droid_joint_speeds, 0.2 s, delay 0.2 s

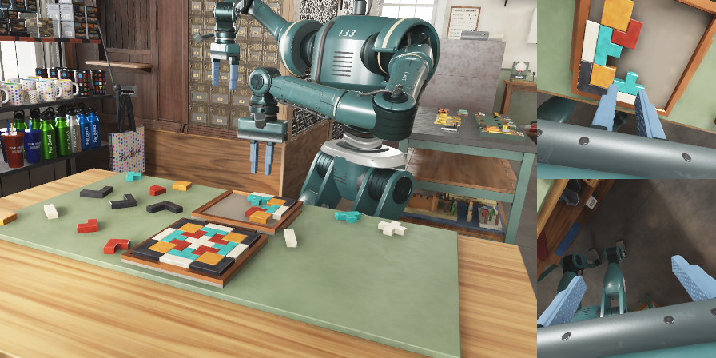R joints -18 121 29 132 -63 76 -129, 316 -270 277, 0 0 -100, 0 -100 0, 110. L joints 62 36 -70 109 -110 100 -74, 418 133 113, 0 1 -100, 63 -78 0, 24. Torso joints 439. Base. Camera 975 1010 403, -53 -80 -29, -84 54 5

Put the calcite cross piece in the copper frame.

[0.02, -0.02, -0.01, 0.01, -0.01, 0.01, 0.00, 0.00, 0.00, 0.00, 0.00, 0.01, 0.00, 0.01, 0.02, 0.78, 0.000, 0.046, -0.121, 0.51]
